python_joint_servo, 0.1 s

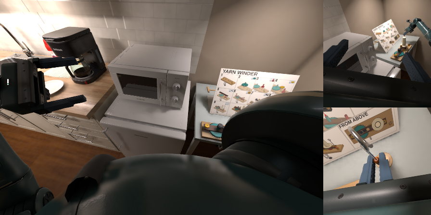R joints -16 22 89 91 37 -76 150, 93 -750 932, 41 -50 -76, -78 -63 0, 10. L joints 35 10 -1 113 97 -89 126, 413 51 1260, -2 -100 -7, -92 4 -38, 110. Torso joints 495. Base. Head -28 49. Camera 99 -36 1420, 59 -31 -75, -46 -89 0
right.servo_j([-0.271, 0.376, 1.545, 1.592, 0.651, -1.333, 2.621])
right.gripper.move(0.010)
left.servo_j([0.612, 0.171, -0.020, 1.980, 1.700, -1.554, 2.196])
left.gripper.move(0.110)
torso.move(0.495)
base.move(0.000, 0.000, 0.000)
head.move(-0.480, 0.849)

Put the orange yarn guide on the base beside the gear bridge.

right.servo_j([-0.319, 0.361, 1.566, 1.592, 0.787, -1.386, 2.474])
right.gripper.move(0.000)
